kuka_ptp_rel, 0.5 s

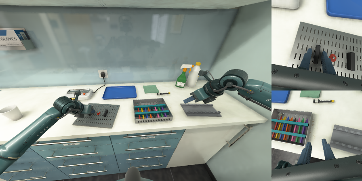R joints 67 73 -58 114 -100 70 14, 497 -303 148, 49 23 -84, 43 -90 1, 30. L joints 29 47 -28 108 -139 76 27, 541 283 26, 58 -8 -81, -13 -99 1, 28. Torso joints 420. Base. Head -1 34. Camera 118 -2 468, 83 -2 -55, -3 -100 0

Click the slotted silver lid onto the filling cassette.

L: PTP_REL {A1 0.00, A2 -0.17, A3 -0.05, A4 0.06, A5 -0.44, A6 0.20, A7 0.56}
L: GRIP(0.0)
